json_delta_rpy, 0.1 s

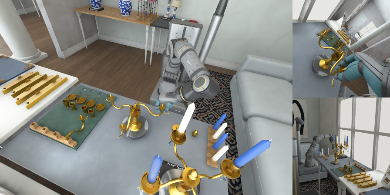R 450 28 210, -6 -7 -100, -12 -99 8, 9, tips 10 28 106, 20 49 105, 5 51 106. Base. Camera 845 67 656, -69 -20 -70, -34 94 7

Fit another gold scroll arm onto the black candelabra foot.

{"arm": {"position": {"x": 0.0, "y": 0.1, "z": -3.3}, "grip": 0.00}}
